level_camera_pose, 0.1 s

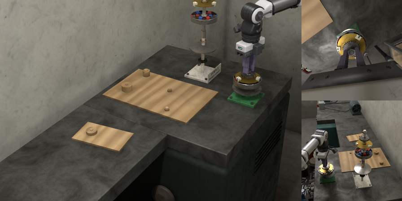R 344 866 1616, 1 100 0, 77 -1 64, 21. Base. Camera 1856, -2 52 85, 100 3 0
R586717654501600500577499564021 B500500500

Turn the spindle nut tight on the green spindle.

R585717654500600501598500522018
